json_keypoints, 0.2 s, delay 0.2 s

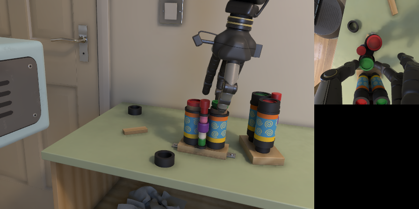R 715 -146 932, -5 12 -99, 93 37 0, 38, tips 0 -32 176, 30 95 176, 0 30 178, -30 107 171. Camera -14 -318 1144, 86 42 -30, 44 -90 3
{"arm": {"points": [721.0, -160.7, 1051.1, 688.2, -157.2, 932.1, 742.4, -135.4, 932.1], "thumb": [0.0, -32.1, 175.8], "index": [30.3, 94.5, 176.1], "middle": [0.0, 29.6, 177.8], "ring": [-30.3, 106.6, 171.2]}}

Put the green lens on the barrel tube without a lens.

{"arm": {"points": [715.4, -143.6, 1049.2, 687.3, -153.0, 929.3, 741.8, -131.1, 929.2], "thumb": [0.0, -33.2, 175.8], "middle": [0.0, 30.6, 177.8], "ring": [-30.3, 107.6, 171.2]}}
